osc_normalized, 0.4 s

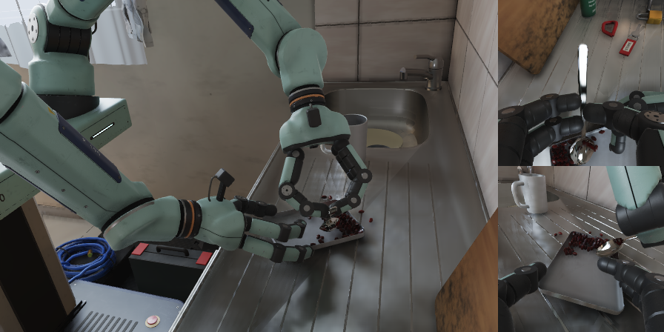R 695 -37 30, 64 63 -44, 72 -69 4, 86, tips 0 -59 176, 15 31 176, -15 67 177. L 785 -76 89, 29 -58 -76, -93 -36 -8, 0, tips 0 14 159, 15 -9 161, -15 -8 159. Camera 865 -605 469, -32 82 -47, 94 31 -11

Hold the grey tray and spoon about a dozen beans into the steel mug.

[0.000, 0.000, 0.000, 0.000, 0.000, 0.000, 0.07, 0.000, 0.000, 0.000, 0.000, 0.000, 0.000, 0.000, 0.000, 0.000, 0.000, 0.000, 0.000, 0.000, 0.000, 0.000, 0.99, 0.000, 0.000, 0.000, 0.000, 0.000, 0.000, 0.000, 0.000, 0.000]
